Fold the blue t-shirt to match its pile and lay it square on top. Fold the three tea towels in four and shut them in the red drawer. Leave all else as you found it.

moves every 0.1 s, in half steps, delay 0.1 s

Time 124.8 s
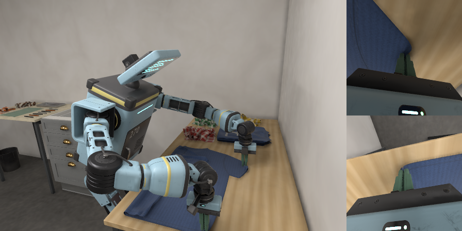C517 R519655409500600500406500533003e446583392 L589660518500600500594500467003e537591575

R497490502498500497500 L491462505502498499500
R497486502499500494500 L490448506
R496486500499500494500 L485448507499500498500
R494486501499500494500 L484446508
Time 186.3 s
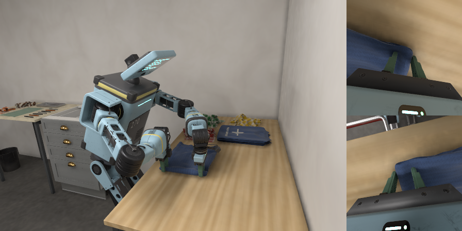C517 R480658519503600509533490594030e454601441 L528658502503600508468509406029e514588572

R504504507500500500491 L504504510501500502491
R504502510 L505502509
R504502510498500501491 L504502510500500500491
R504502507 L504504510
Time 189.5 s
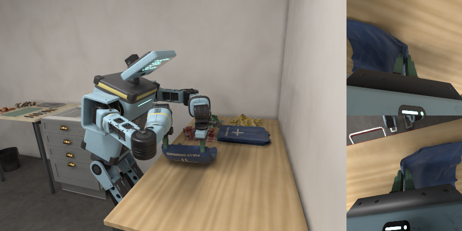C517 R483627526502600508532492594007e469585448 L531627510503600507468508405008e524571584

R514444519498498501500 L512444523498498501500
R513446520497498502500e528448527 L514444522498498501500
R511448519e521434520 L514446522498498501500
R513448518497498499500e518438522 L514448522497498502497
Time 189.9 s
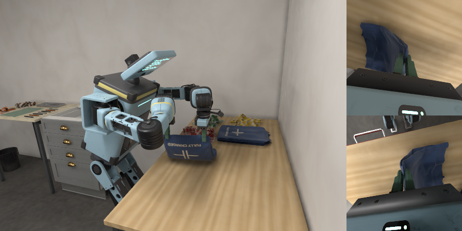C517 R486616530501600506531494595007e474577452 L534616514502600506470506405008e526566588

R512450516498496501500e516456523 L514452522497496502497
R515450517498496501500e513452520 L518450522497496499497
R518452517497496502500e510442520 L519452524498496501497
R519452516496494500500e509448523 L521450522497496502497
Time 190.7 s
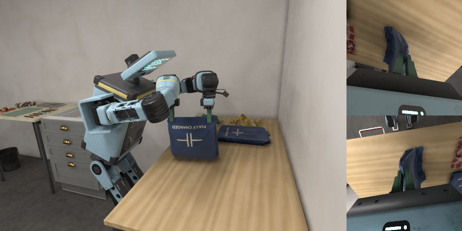C517 R493594537500600501525499597007e479554462 L542594524501600501476502403008e529556598

R518460503497492499500e499470514 L521458522498492501497e497466518
R516462500498490501500e494468509 L520462521500490500497e493458516
R516462495500488500500e488462503 L519462519499488498497e497466514
R514464492500486500500e487470498 L518464517500486500497e496480509
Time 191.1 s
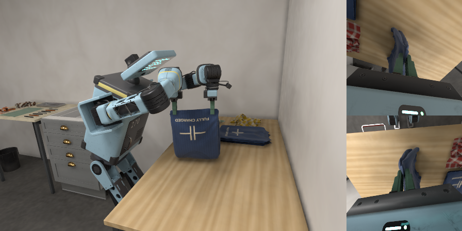C517 R498585538500600500518500598007e479546465 L547585529500600501483501402008e528549602

R513466487500484500500e486474497 L518468517500484500497e497482507
R514466484500482500500e482468494 L515466517500482500497e491472508
R513472483500480500500e487480494 L514472519500478500497e492470510
R513476483500478500500e491492494 L511474519500476500497e494478513
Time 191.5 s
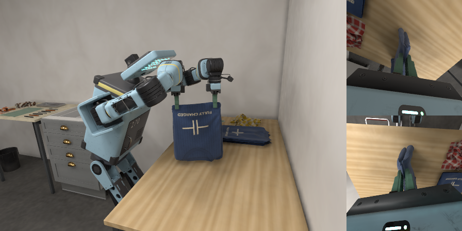C517 R501577535499600500504500600007e475538465 L551576534500600500497500400008e527542604

R513482483500476500500e489490493 L510480520500476500497e498486515
R514486480499476498500e486484492 L508488521500476500497
R514490477497476499500e489488493 L505492523497476499497
R514490477497474499500e489488493 L501490525497474499497
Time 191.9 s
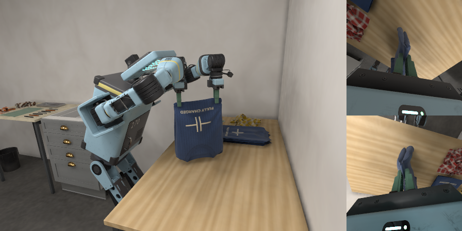C517 R504573531500600500486500599007e473536463 L553573538500600500515500401008e527540609

R514494477497472499500e486486492 L500494526497472499497
R513494476496470498500e488490491 L500494526497470499500
R514494473495470499500e489490493 L498494524495470499497
R515494474495470499500e487486494 L496492524495470499500
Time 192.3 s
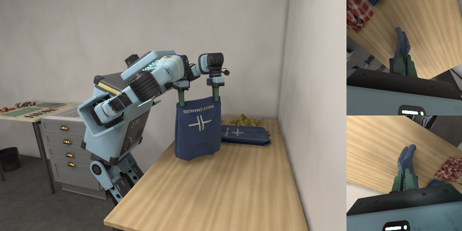C517 R507572526501600498468502595007e470534462 L553572543501600498533498406008e527539614

R516494476493470497500e491490496 L496494524495470499500
R517492478495470496500e494498494 L494494520493470497500
R520494479495470496500 L492494517495470496500
R521492480493470497500e496494500 L492490514495472496497
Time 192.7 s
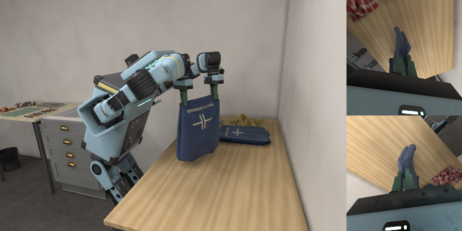C517 R511570520504600494445507583007e468533460 L552570549505600494556492418008e528538624

R522490482492472495500e489482502 L494490513493472497500
R523488484493472493500e491486501 L491490515492472495500
R525488483493472493500e495494499 L491488515493472493500
R524490481493472493500 L489490513493472493500
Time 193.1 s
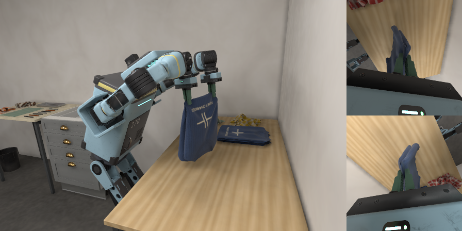C517 R516568517509599491430513570007e467530460 L551568551509599491570487430008e527536628

R525488480491472489500 L488486512492472491500
R526488482491472489500 L488488512494472490500
R528488485493472488500 L486486511493472488500
R530486484494472487500 L486486511493472488500
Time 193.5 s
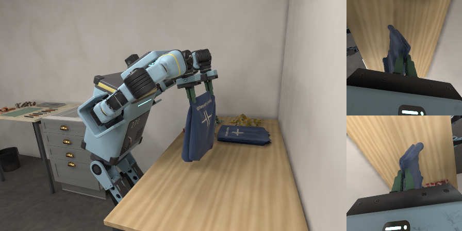C517 R522566512519597488417523550007e466531459 L548565555520597489584477450007e525533635

R530486484493472485500 L485486509494472487500
R528486485493474485500 L485486507494474487500e486478511
R518490491495484491500 L489492505495484491500
R506496499498494497500 L495498503498494497500
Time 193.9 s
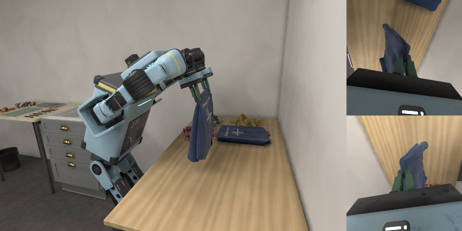C517 R528563509531594489411533532007e465532457 L545562556532594489589466469007e522530638

L501500502
hold
hold
hold
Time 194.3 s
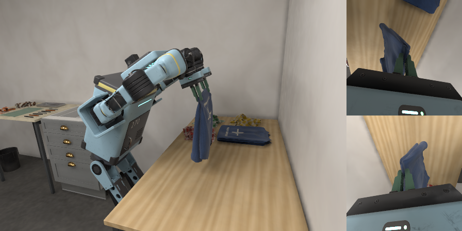C517 R529563509532594489411534531007e465532457 L545562557533594489589466470007e522530638

hold
hold
hold
hold
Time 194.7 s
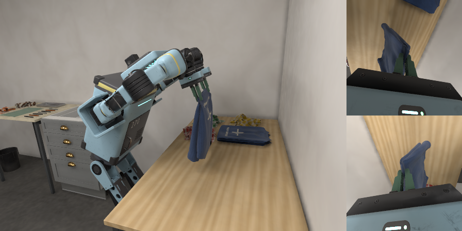C517 R529563509532594489411534531007e465532457 L545562557533594489589466470007e522530638

hold
hold
hold
hold
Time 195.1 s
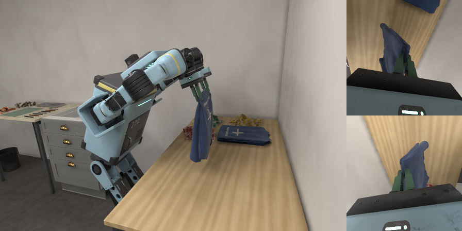C517 R529563509532594489411534531007e465532457 L545562557533594489589466470007e522530638

hold
hold
hold
hold
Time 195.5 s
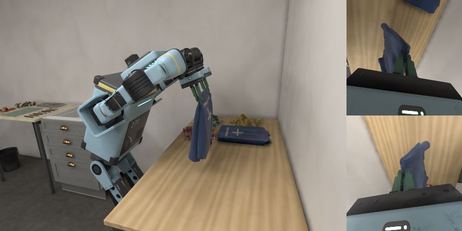C517 R529563509532594489411534531007e465532457 L545562557533594489589466470007e522530638

hold
hold
hold
hold
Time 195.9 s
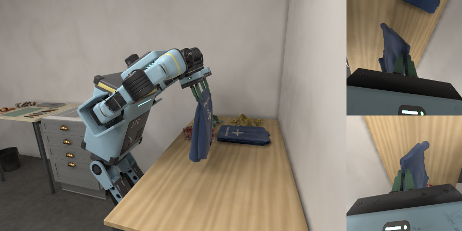C517 R529563509532594489411534531007e465532457 L545562557533594489589466470007e522530638

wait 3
R511492495499504494500 L519492493499504494500
R522486494494510487500 L538486486497508488500
R525484492493512485497 L546484483493510485500
R525484492493510485500 L544484485493512485500
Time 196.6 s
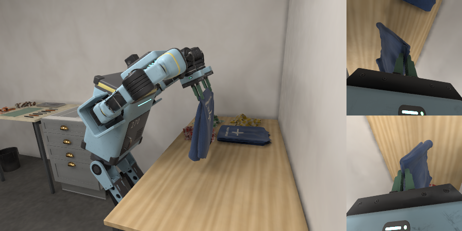C517 R532561508537592485415540534007e465531458 L550560554537592486585460466007e523531637

R526482493493510485500 L544484485493512485500
R526482493493510485500e498484513 L543484483493512485500e502500499
R525484492493510485500 L546482483493510485500
R525482492493512485500 L544482485493510485497
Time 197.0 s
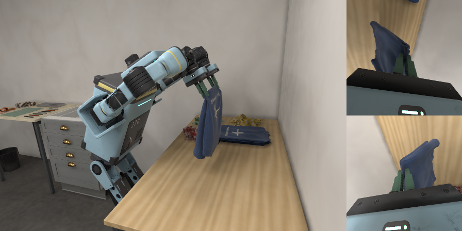C517 R537558506544587478422549538007e466529460 L559558551544587479578451462007e524531637

R525484492493512485500 L544486485493512485500
R525484492492512486500 L544484485492512486500
R525484492492510486500 L544482485492510486500
R524482493492510486500 L543484486492510486500
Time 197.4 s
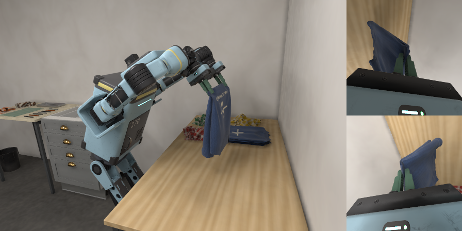C517 R543554504551580468432560542007e467526464 L570553547551580469568440458007e525534636

R514490496 L524492490
L508496498498502497500
hold
hold
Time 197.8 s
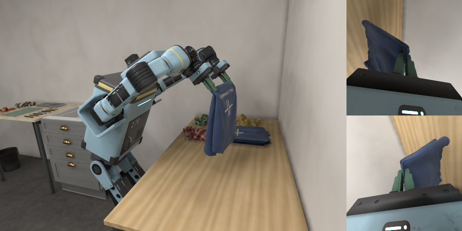C517 R546552504553577464436564543007e468526466 L575552545553577465564436457007e526535635

R500498500499502498500
B501503502
B503507504
R501500502500500500500 B505512507
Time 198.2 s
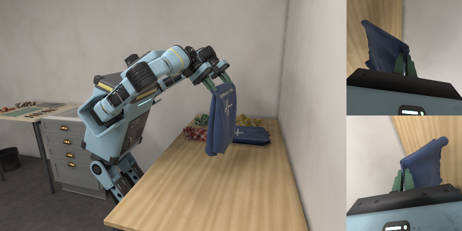C517 R546552504554576464437565543007e468526466 L574552546554577465564436457007e526535636

B507516510
B509520513
B510525515
B512528517
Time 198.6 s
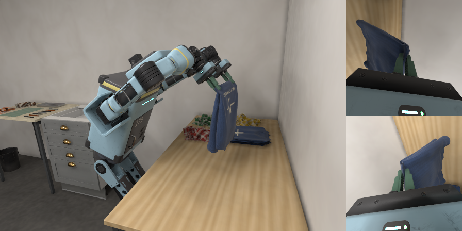C517 R554552515555576466435565541007e479526476 L581552558555577467565436460007e530535649

B513531519
B514533520
B514535521
B515536522
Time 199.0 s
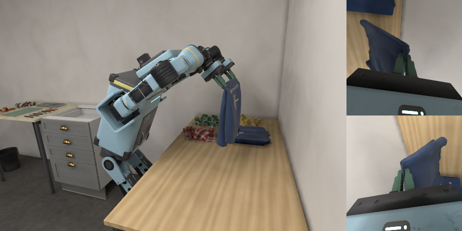C517 R566552532556576469433565537007e491526488 L590552576556577469567436463007e534535662

B515537522
B515536522
B514535522
B514534521
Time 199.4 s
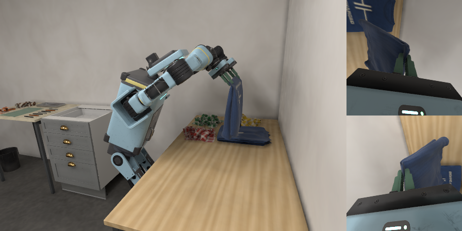C517 R580552556558576472431565533007e508526506 L601552602558577473570436468007e539535683

B513532520
B512529518
B511526516
B510523514
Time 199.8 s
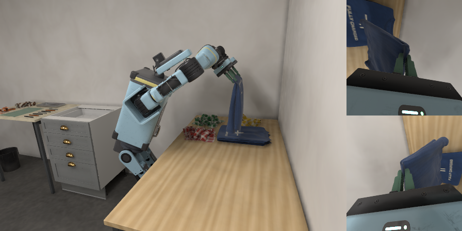C517 R591552580560576476429565528007e524526527 L610552627560577477572436472007e542535706

B508519512
B506514509
B504509505
B502505502
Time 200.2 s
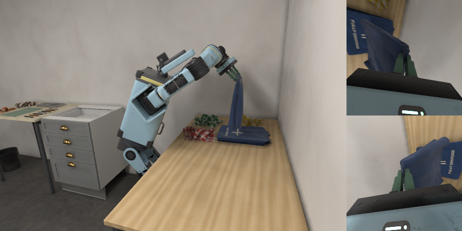C517 R596552592561576478428565526007e530526535 L613552639561577479572436475007e543535714

hold
hold
hold
L500500500
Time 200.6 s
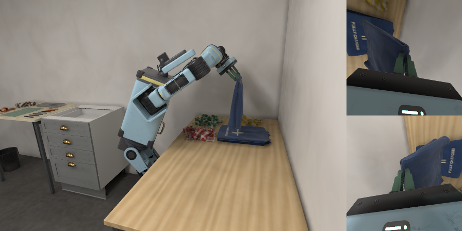C517 R597552593561576479428565525007e530526536 L613552640561577479572436475007e543535715

hold
hold
hold
hold
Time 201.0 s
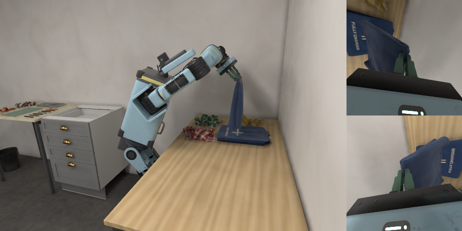C517 R597552593561576479428565525007e531526536 L613552640561577479572436475007e543535715

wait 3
R525502494498500492500 L526502496498500492500
R552504489493500485500 L550504490495500484500
R563506487492500484500 L560508487494500483500
R561504489494498483500 L561506489494500483500
